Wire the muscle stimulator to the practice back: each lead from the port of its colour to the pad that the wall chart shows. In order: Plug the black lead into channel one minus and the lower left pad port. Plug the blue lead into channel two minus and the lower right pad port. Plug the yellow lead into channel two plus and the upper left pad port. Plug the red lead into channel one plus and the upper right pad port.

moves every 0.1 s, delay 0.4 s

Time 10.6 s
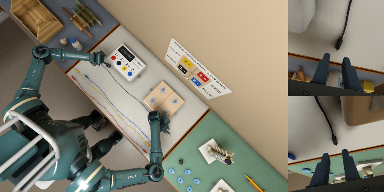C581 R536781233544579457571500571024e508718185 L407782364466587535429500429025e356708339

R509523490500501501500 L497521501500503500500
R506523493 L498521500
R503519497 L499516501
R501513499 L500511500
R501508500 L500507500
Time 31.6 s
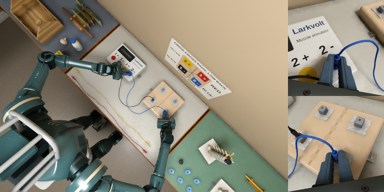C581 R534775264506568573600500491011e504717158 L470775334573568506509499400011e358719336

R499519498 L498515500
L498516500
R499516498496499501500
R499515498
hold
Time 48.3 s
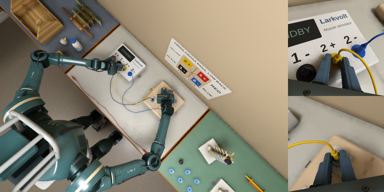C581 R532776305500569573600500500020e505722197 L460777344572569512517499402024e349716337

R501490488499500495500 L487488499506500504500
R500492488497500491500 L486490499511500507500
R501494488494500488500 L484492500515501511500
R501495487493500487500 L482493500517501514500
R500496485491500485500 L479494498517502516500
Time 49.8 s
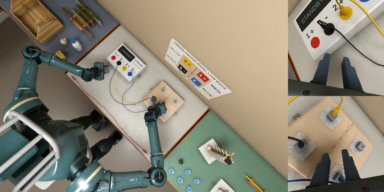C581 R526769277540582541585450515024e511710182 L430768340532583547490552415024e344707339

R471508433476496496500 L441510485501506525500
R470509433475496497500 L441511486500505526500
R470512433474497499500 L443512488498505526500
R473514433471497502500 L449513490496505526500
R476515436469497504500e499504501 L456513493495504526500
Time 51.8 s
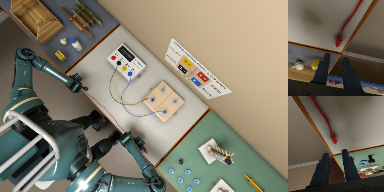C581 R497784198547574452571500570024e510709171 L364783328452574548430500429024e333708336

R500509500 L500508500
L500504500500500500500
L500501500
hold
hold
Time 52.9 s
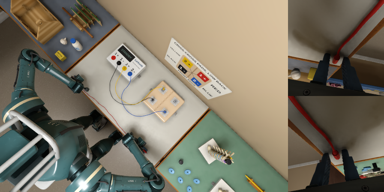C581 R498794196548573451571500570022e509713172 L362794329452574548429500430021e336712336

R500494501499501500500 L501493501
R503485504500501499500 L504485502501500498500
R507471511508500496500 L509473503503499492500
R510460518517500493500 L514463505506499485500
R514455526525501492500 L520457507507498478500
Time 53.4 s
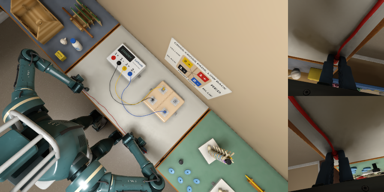C581 R498793196547573452571500570011e509713171 L363793330452574548429500430011e336712336

R518455533528502494500 L526458510507497474500
R523458541530503496500 L533460513505496472500
R526461548531503499500 L538462514503496472500
R529467553530504501500e497483488 L542467515501495472500
R531472557530504504500e499485494 L547470517499494471500
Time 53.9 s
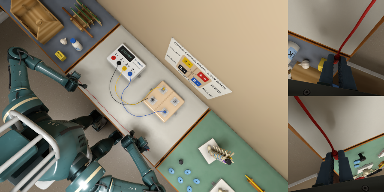C581 R503776205554579471571476566011e510705164 L370776332470579553434523429011e327704335

R532478560529504507500 L550476519496494471500
R532483559527504509500 L551481519494494472500
R531488558525504511500 L551485519492494473500
R531492557525504513500 L551489519490494474500
R528497553523504515500 L547494517488495475500e508498504
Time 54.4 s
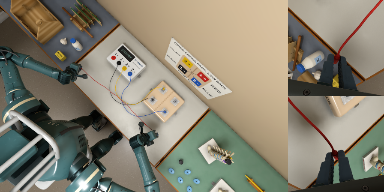C581 R518758231552584512576447539011e508695154 L391758340507584554461552424011e317696332

R526500549522503517500 L544498515486496476500
R522503542519502517500 L539501514485497479500
R518505535516501517500 L535503512483498480500
R514506528512500516500 L531505510483498482500
R511505522510500514500 L526506509483499484500
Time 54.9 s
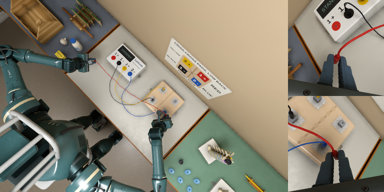C581 R532752257538582543588453512011e510695160 L414752348538582543491550414011e320695333

R509505518509500513500 L521506507484500487500
R508504516508500512500 L516504506486500490500
R507504514507500512500 L511504504489500493500
R505504512505499511500 L508503503491500494500
R503503508504499509500 L505502501493500496500
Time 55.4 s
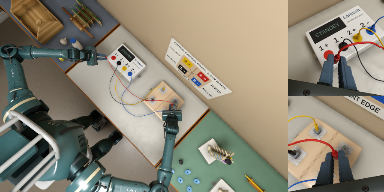C581 R542753276515575565598480500011e512699169 L433753355565573520508519402011e324697335

R502501505502500506500 L503502500496500498500
R501501502 L501501500
hold
hold
R508502502 L502502508
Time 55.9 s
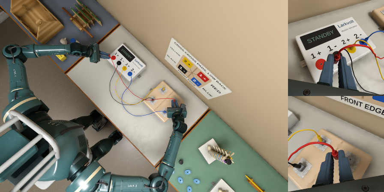C581 R545755282500569573600499500011e512705176 L438755356573568507509501400011e327699336

R516506505 L504506517
R520514507 L505514523499500500500
R520522507501500500500 L505522522
R514527504501500499500 L503527516e512510502
R507527502 L501528508e509508501
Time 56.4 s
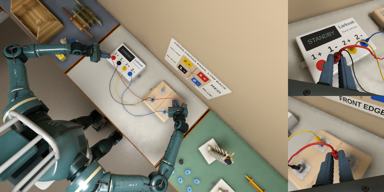C581 R548756282500569573600500500011e512705177 L439755358573568507509500400011e328699336

R503521501 L500522502
R501514500 L499515500
L500507500
R500502500
hold
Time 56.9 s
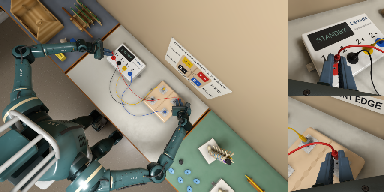C581 R555766285500568573600500500011e510712187 L441766366573568506509500400011e334704337

hold
R495501499 L498502497500501500500
R492503497 L496503494
R494506497 L497505494
R498506499 L499506497
R500507500 L500507500
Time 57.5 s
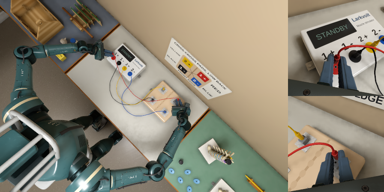C581 R555770285500568573600500500011e510714188 L441770366573568506509500400011e335706337

R500507500 L500508501
R500509499 L499509500
R499510499 L499510499
R499509500 L499509500
R499507500499500501500 L499507500500500501500
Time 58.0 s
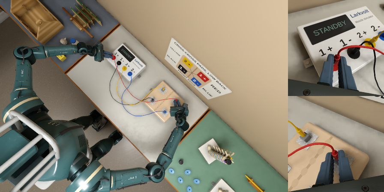C581 R553773284500568573600500500011e509715186 L440773365573568506508500400011e335706337

hold
hold
R499508500 L499508500
R499511500 L498511500
R499514499 L498514500
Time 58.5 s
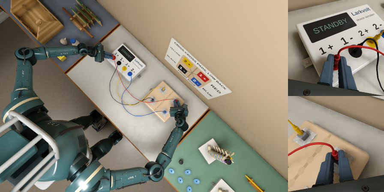C581 R553775284501568574600499500011e509717187 L440775365574567506508500400011e335708337

R499516499 L498517500
R499519499 L498520500
R498521499 L498522500
hold
hold
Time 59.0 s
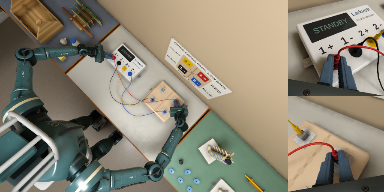C581 R553775284501566575600499499011e508717187 L440775365575566507508501400011e335709336

R498513499 L498513500
R498508500 L498508500
R499502500 L498502500
R499498500 L499498500
R499497500 L499497500
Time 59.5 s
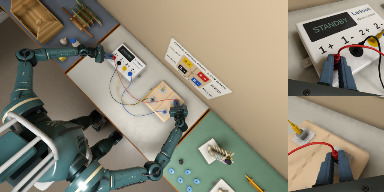C581 R553776284501566575600499499011e508719188 L440776365576565507509501400011e335710336

hold
hold
R499499499 L499499499
hold
hold
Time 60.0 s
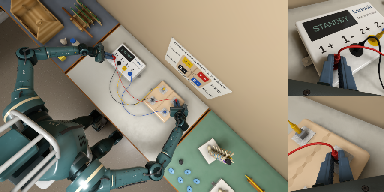C581 R553776284501568573600500500011e509717187 L440776365573568506508500400011e335708337

hold
R500499500500500500500 L500499500
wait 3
L500500500
R500500500
hold
hold
R500500500500500500513 L500500500500500500513
hold
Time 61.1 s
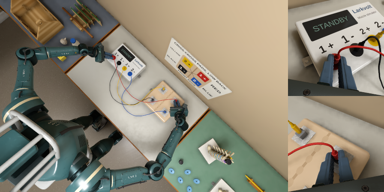C581 R553776284500569573600500500011e509717187 L440776365573568506508500400011e335708337

hold
hold
R500500499 L499500499
R499495495 L496496499
R498488490500500500504 L491490499
R496478480500502500500 L484482498500499500500
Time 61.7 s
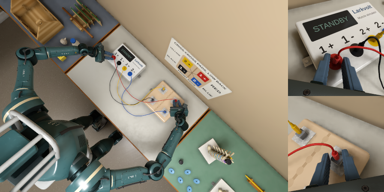C581 R553776284500569573600500500024e509717188 L440776365573568506508500400024e336708337

R493471472500506500512 L479476496500498500512
R487469466500509500500 L476473493500494500500
R477472466500511501512 L475473489500491500518
R469476467500511501500 L477475483500490500500
R462480470501510501500 L479477478500490500506
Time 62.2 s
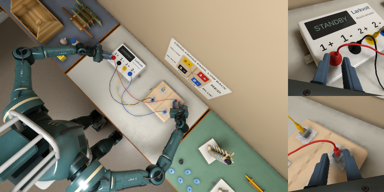C581 R552772280501569573600500499028e510714181 L436772364573568506509500400024e331706336

R459484472501509501500 L482481473500491500500
R457487474500507501500 L483485471500492500500
R457490475500506500500 L485488469500493500500
R459493478500505500500 L488490470500494499500
R468495484500504501500 L492493476500495499500
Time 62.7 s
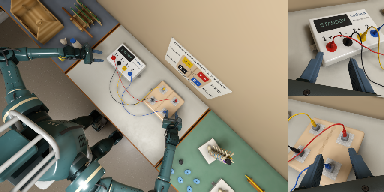C581 R540758263514568571598500481048e508701156 L424759357571568517523500403050e316697331

R479497490500503501500 L495496484
R490499495 L498498492
hold
hold
hold
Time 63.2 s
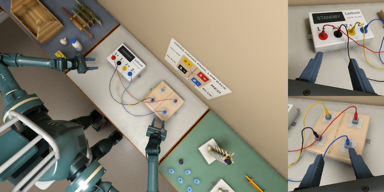C581 R519753251522568570595500470048e501696141 L417753342570567526534500406050e307694325

hold
hold
hold
hold
hold
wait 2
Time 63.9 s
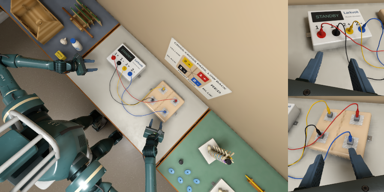C581 R517752249523568569595500469048e500695139 L416752340569567526535500406050e306694324

hold
R499500500
hold
hold
hold
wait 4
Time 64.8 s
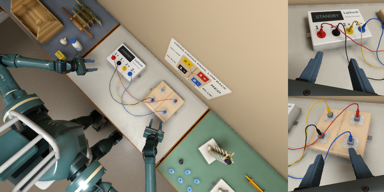C581 R516752249523568569595500469048e500695139 L416752340569567526535500406050e306694324

hold
hold
L500500500500499500500
done
